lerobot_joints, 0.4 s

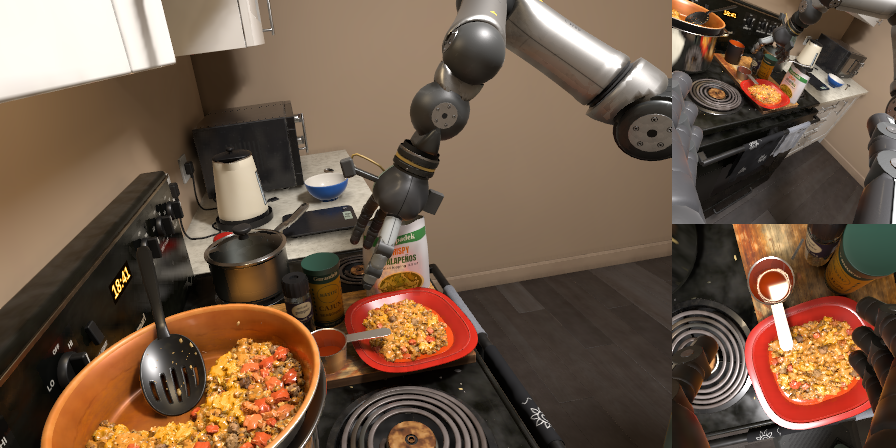R joints -10 130 8 112 -68 6 -89, 497 -538 1110, 28 -38 -88, -82 -57 -2, 105, tips 0 -62 145, 23 60 147, 0 60 147, -23 60 147. L joints 123 65 -124 117 13 42 -149, 484 66 1259, -1 -100 -7, -93 -1 36, 126, tips 0 76 145, 23 -74 147, 0 -74 147, -23 -74 147. Torso joints 716. Camera 974 -184 1425, -69 -60 -39, -61 78 -12
{"right_j1.pos": -10.2, "right_j2.pos": 129.8, "right_j3.pos": 8.2, "right_j4.pos": 112.3, "right_j5.pos": -67.9, "right_j6.pos": 5.8, "right_j7.pos": -88.6, "right_grip.pos": 83, "right_thumb_x.pos": 0.0, "right_thumb_y.pos": -62.0, "right_thumb_z.pos": 145.3, "right_index_x.pos": 23.0, "right_index_y.pos": 60.3, "right_index_z.pos": 146.9, "right_middle_x.pos": 0.0, "right_middle_y.pos": 60.4, "right_middle_z.pos": 146.9, "right_ring_x.pos": -23.0, "right_ring_y.pos": 60.5, "right_ring_z.pos": 147.1, "left_j1.pos": 123.1, "left_j2.pos": 65.2, "left_j3.pos": -124.0, "left_j4.pos": 117.0, "left_j5.pos": 13.0, "left_j6.pos": 42.2, "left_j7.pos": -148.7, "left_grip.pos": 100, "left_thumb_x.pos": 0.0, "left_thumb_y.pos": 75.7, "left_thumb_z.pos": 144.9, "left_index_x.pos": 23.0, "left_index_y.pos": -74.1, "left_index_z.pos": 146.5, "left_middle_x.pos": 0.0, "left_middle_y.pos": -74.1, "left_middle_z.pos": 146.5, "left_ring_x.pos": -23.0, "left_ring_y.pos": -74.1, "left_ring_z.pos": 146.5, "t1.pos": 716.4}

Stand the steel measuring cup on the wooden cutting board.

{"right_j1.pos": -9.8, "right_j2.pos": 130.1, "right_j3.pos": 8.4, "right_j4.pos": 112.4, "right_j5.pos": -68.4, "right_j6.pos": 6.4, "right_j7.pos": -88.5, "right_grip.pos": 84, "right_thumb_x.pos": 0.0, "right_thumb_y.pos": -63.3, "right_thumb_z.pos": 145.1, "right_index_x.pos": 23.0, "right_index_y.pos": 60.7, "right_index_z.pos": 146.8, "right_middle_x.pos": 0.0, "right_middle_y.pos": 60.8, "right_middle_z.pos": 146.8, "right_ring_x.pos": -23.0, "right_ring_y.pos": 60.9, "right_ring_z.pos": 147.1, "left_j1.pos": 123.1, "left_j2.pos": 65.2, "left_j3.pos": -124.0, "left_j4.pos": 117.1, "left_j5.pos": 12.9, "left_j6.pos": 42.1, "left_j7.pos": -148.7, "left_grip.pos": 100, "left_thumb_x.pos": 0.0, "left_thumb_y.pos": 75.8, "left_thumb_z.pos": 144.9, "left_index_x.pos": 23.0, "left_index_y.pos": -74.1, "left_index_z.pos": 146.5, "left_middle_x.pos": 0.0, "left_middle_y.pos": -74.1, "left_middle_z.pos": 146.5, "left_ring_x.pos": -23.0, "left_ring_y.pos": -74.1, "left_ring_z.pos": 146.5, "t1.pos": 716.4}
